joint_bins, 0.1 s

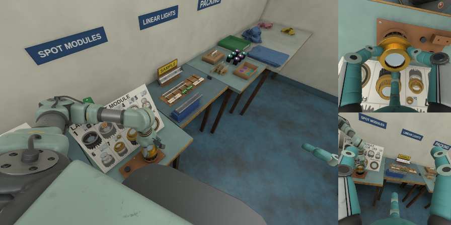R joints 16 29 31 132 -105 102 -131, 385 -220 485, 43 90 -8, 87 -44 -22, 142, tips 0 -82 147, 71 41 147, -71 41 147. L joints 45 56 -77 124 86 -100 117, 337 258 107, 0 0 -100, -95 -33 0, 52, tips 0 35 146, 29 -16 146, -30 -16 146. Torso joints 486. Base. Head 25 50. Camera 93 32 758, 58 27 -77, 42 -91 0

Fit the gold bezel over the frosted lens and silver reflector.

128 128 128 128 128 128 128 255 128 128 128 128 128 128 128 128 128 128 128 128 130 126 128 132 66 128 128 128 128 128 128 128 128 128 128 128 128 128 128 128
